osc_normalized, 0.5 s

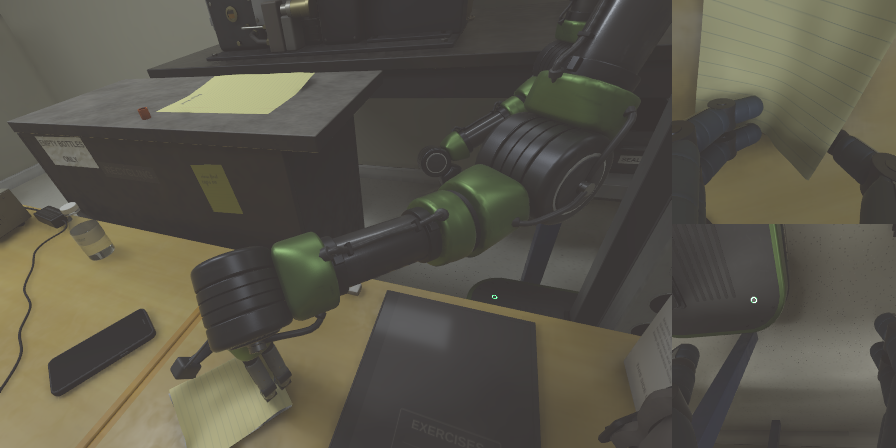R 275 -69 587, -11 -8 -99, 99 -5 -10, 126, tips 0 -75 146, 12 74 147, -12 74 147. L 500 560 778, 3 -1 -100, 90 -43 3, 32, tips 0 25 145, 12 -24 146, -12 -24 146. Camera 252 729 1219, 38 -70 -60, -91 -38 -13

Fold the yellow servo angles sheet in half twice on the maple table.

[0.000, 0.000, 0.000, 0.000, 0.000, 0.000, -1.00, 0.000, 0.000, 0.000, 0.000, 0.000, 0.000, 0.000, 0.000, 0.000, 0.049, -0.026, 0.004, 0.000, 0.000, 0.000, 0.05, 0.000, 0.043, -0.003, 0.000, -0.081, -0.004, 0.000, -0.074, -0.002]
